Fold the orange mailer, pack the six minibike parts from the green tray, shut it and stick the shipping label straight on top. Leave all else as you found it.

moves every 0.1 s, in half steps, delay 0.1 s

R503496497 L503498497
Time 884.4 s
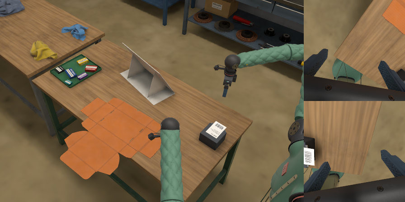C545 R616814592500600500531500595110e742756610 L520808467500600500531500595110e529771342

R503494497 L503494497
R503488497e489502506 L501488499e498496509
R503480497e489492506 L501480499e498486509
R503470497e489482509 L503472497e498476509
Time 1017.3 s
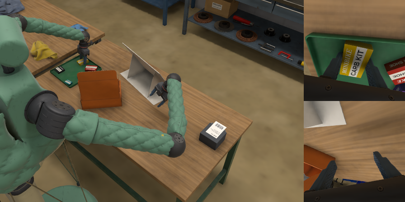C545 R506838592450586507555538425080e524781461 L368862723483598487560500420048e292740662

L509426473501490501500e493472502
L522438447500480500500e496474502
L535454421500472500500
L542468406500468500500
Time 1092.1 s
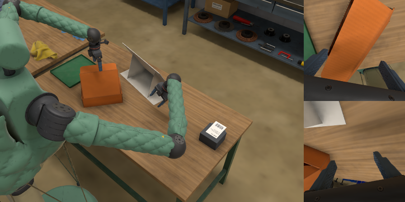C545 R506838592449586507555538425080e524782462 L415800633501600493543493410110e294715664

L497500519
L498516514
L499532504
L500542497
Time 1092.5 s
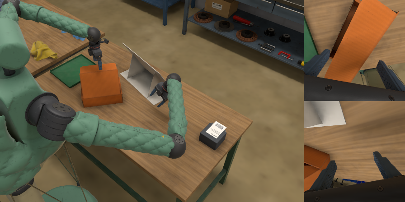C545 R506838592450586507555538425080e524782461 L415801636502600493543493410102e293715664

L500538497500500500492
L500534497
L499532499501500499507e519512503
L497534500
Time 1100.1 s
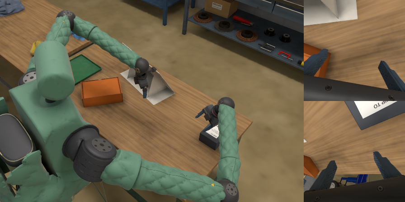C545 R574823526451586515542538417080e573777394 L490815589500599514530513405110e382718631

B510433475
B509437477
B509439477
B509440477
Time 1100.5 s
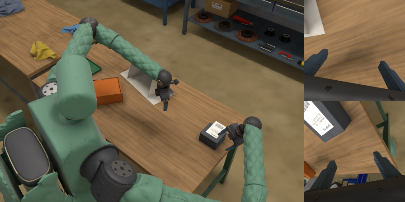C545 R597823498452586518537538415080e590777363 L517815566500599514524514404110e415718613

B509443479
R497498500 B508448481
B508452482
B507457485
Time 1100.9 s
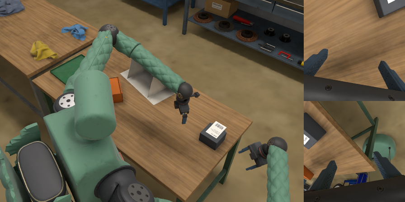C545 R621823465453586521531538413080e602777334 L546815538501599514517514402110e444718595

B506463487
B505468488
B504475490
B503481493
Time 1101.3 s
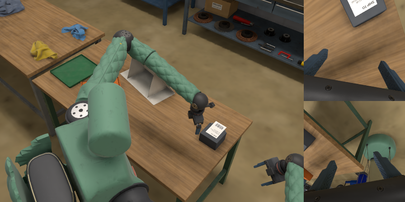C545 R633823445454586523527538412080e610777315 L562815521502599514513514402110e462718582

B502488496
B501494498
hold
hold
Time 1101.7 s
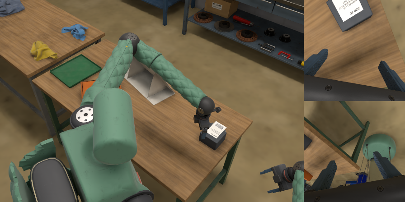C545 R638823437455586524526538411080e613777308 L568815515502599514511514402110e468718577

hold
hold
hold
L509502508502486504496
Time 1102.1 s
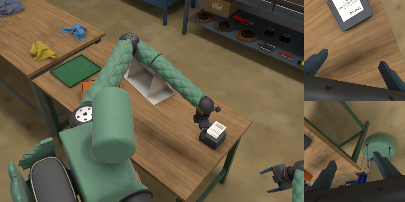C545 R638823438455586523526538411080e613777308 L567815515502599514511513402110e469718577

L516506518502470510492
L519510523503464511500
L519510523503464511491
L519510523503464511500e550510484
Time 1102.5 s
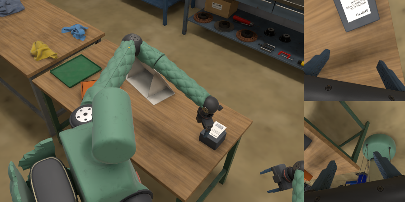C545 R638823438455586524526538411080e613777308 L570816518496599514524515404102e473719576

L521508522503464511496e550506484
L522508523503464511500
L521506522503466511496
L518510522503466511500
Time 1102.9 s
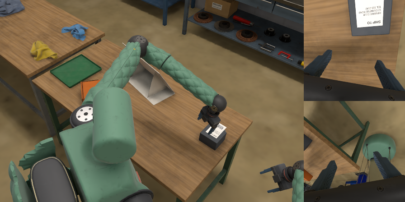C545 R638823438455586524526538411080e613777308 L575819524482597514550521416093e481720573

L521510522503464511496
L521510522503464511500
L521508522503464511496e547516481
L521508522503464511500e549512479
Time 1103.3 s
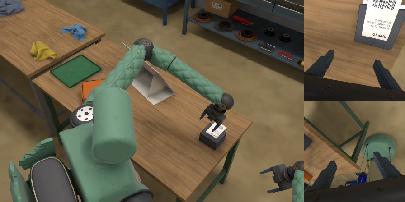C545 R638823438455586523526538411080e613777308 L579821528472595510566527429085e487723571

L521508522503466511496e543518480
L521508519503466511500e547524478
L521508519503464511495
L522508520503464511500
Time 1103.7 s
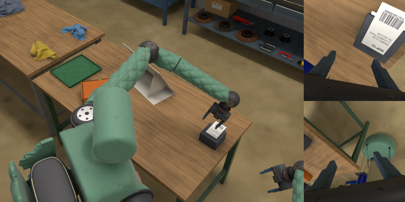C545 R638823438455586524526538411080e613777308 L585824533461592503580536452077e494725568

L522506520503466511496
L519508520503466511500
L521508519503464511496
L522508520503464511500
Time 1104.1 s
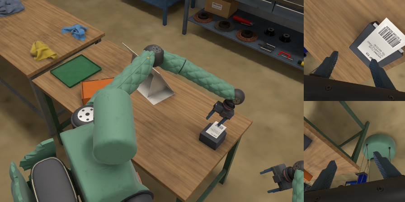C545 R638823438455586523526538411080e613778308 L590826537453588493586544475068e500728565

L524508519503464511496e550528469
L524510519503464511500e548528468
L522510520502466510496e544534470
L522510520503466511500e547538467
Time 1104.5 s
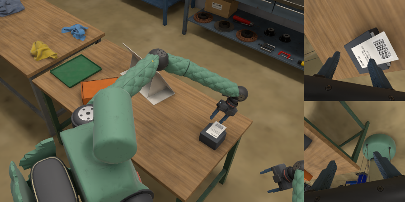C545 R638823438455586524526538411080e613777308 L595829542449584482586552499060e505732561

L522508520503464511496e544536467
L524508519503464511500e544536464
L525508520503464511496e551538459
L525508520503464511500
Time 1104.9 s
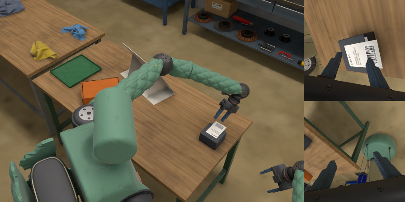C545 R638823438455586523526538411080e613777308 L601831546448580470578558522052e511737557

L525510517505466510496
L524510519503466511500
L526506519503464511496
L524508519503464511500
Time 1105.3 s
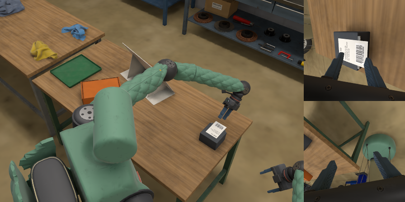C545 R638823438455586524526538411080e613777308 L607834550451577459565564542044e516742552

L522506517503468508500
L512504511502480507500
L500500503
hold
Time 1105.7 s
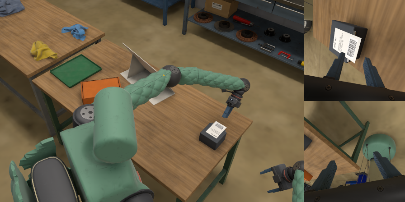C545 R638823438455586523526538411080e613777308 L612836554456574449549567555040e521748548

L494496500501500499500
hold
hold
L488514486
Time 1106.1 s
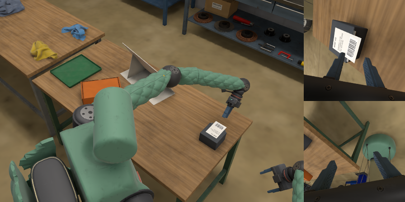C545 R638823438455586524526538411080e613777308 L612836554456574450549567556040e521748548

L478532474500500500497
L470540470e505528488
L470540470
L475530474
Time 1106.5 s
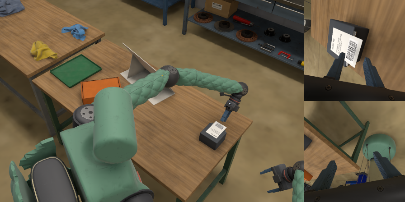C545 R638823438455586524526538411080e613777308 L609842550456574450549567556037e518749550

L479520478500500500491
L485502487
L490486493500500500495
L493474496
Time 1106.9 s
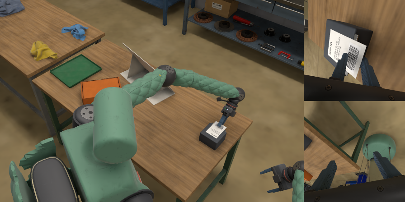C545 R638823438455586524526538411080e613777308 L605846545456574450549567556028e514750552

L493474496
L494482497
hold
hold
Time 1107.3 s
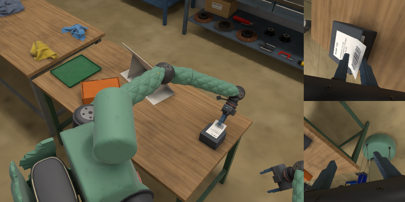C545 R638823438455586524526538411080e613777308 L604843545456574450549567556023e512748554

L499496501500500500477
hold
hold
hold
